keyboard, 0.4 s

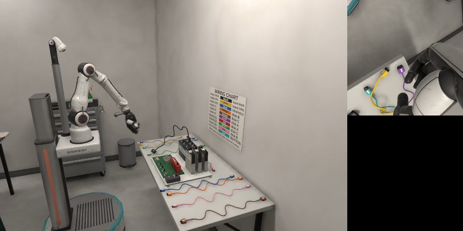R -316 695 1781, 71 60 -37, -26 71 65, 12, tips 24 43 155, 25 90 156, 9 62 106, -14 57 94, -30 56 84. Base. Camera 814, 0 29 96, 100 1 0

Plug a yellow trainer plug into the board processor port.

> d20 f12 w42 i16 e12 j1
